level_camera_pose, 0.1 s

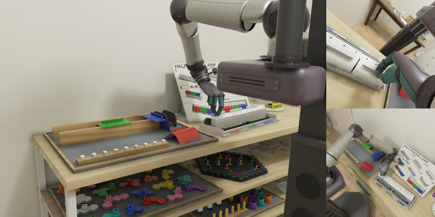R 229 294 1245, 4 100 -4, 59 -5 -80, 0, tips 15 39 124, 24 53 126, 6 54 125, -10 42 56, -22 42 51. Base. Camera 369, 0 22 98, 100 -1 0
R557574561504600496559495420000t500500500i500500500m500500500r500500500l500500500 B500500500

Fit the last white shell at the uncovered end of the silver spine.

Rt501503499i499498499m500499500l501500500
